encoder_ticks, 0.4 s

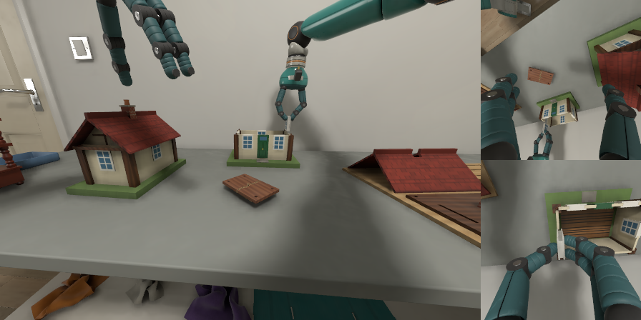R joints 84 110 -64 79 110 -85 -47, 443 -601 161, 4 3 -100, 77 63 5, 6, tips 0 -12 145, 12 11 146, -12 12 146. L joints 142 29 -85 85 -65 72 95, 441 -160 238, 4 -25 -97, 99 17 0, 126, tips 0 75 145, 12 -74 147, -12 -74 147. Torso joints 380. Base. Head -46 18. Camera 160 -67 187, 66 -68 -31, -72 -70 0
3006,3301,1321,2946,3299,1081,1518,6,0,-12,145,12,11,146,-12,12,146,3660,2378,1085,3013,1308,2869,3123,126,0,75,145,12,-74,147,-12,-74,147,380,0,0,2048,1527,2253

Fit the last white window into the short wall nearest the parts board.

3001,3299,1317,2941,3304,1084,1518,0,0,-5,142,12,6,145,-12,6,145,3660,2378,1085,3013,1308,2869,3123,126,0,75,145,12,-74,147,-12,-74,147,380,0,0,2048,1527,2253
